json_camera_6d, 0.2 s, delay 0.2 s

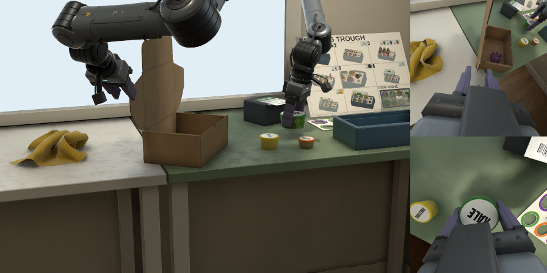R 268 -54 1921, -16 92 36, 47 -25 85, 80. L -202 -109 1558, 27 42 87, 94 7 -33, 34. Base. Camera 521, -2 -96 -27
{"right": {"position": [0.268, -0.054, 1.921], "rotation": [-0.869, -0.305, 0.390, 0.469, -0.252, 0.847], "gripper": 0.080}, "left": {"position": [-0.202, -0.109, 1.558], "rotation": [0.202, -0.903, 0.378, 0.943, 0.075, -0.326], "gripper": 0.034}, "base": [0.000, 0.000, 0.000]}

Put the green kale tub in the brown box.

{"right": {"position": [0.268, -0.069, 1.917], "rotation": [-0.869, -0.307, 0.389, 0.468, -0.251, 0.847], "gripper": 0.070}, "left": {"position": [-0.202, -0.109, 1.558], "rotation": [0.202, -0.903, 0.379, 0.943, 0.075, -0.326], "gripper": 0.034}, "base": [0.000, 0.000, 0.000]}
